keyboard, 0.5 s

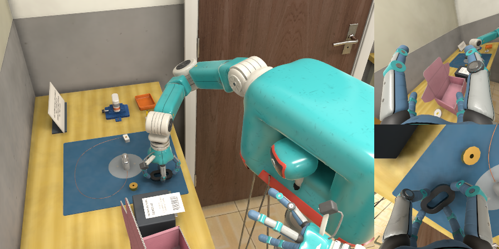R -84 962 942, -1 100 0, -22 0 97, 40, tips 0 -25 123, 43 0 123, 0 28 123, -42 0 123. L 135 614 461, -86 7 51, 44 -42 80, 126, tips 0 73 123, 73 0 123, 0 -73 123, -73 0 123. Base. Camera 996, 0 62 78, 100 0 0

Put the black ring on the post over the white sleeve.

R> a17 r29 w9 e19 x15
